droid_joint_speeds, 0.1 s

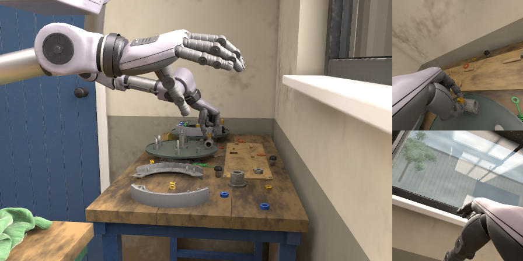R joints -37 8 140 6 -20 19, 381 -255 310, 70 26 -67, 71 -17 68, 96, tips 15 -12 123, 26 105 124, 5 106 125, -16 106 122, -40 102 103. L joints -29 29 110 -6 -55 57, 328 453 89, 0 1 -100, -82 -57 0, 1, tips 14 -35 124, 21 -58 126, 5 -44 63, -12 -42 56, -28 -39 51. Torso joints 618. Base. Camera 423 -826 346, -11 98 -19, 99 11 0

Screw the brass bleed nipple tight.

[0.00, 0.00, 0.00, 0.00, 0.00, 0.00, 0.00, 0.000, 0.000, 0.000, 0.000, 0.000, 0.000, 0.000, 0.000, 0.000, 0.000, 0.000, 0.000, 0.000, 0.000, 0.000, -0.15, 0.25, 0.00, 0.34, 0.43, -0.46, 1.00, 0.000, 0.000, 0.000, 0.000, 0.000, 0.000, 0.000, 0.000, 0.000, 0.000, 0.000, 0.000, 0.000, 0.000, 0.000, 0.000, 0.000, 0.000, 0.00]
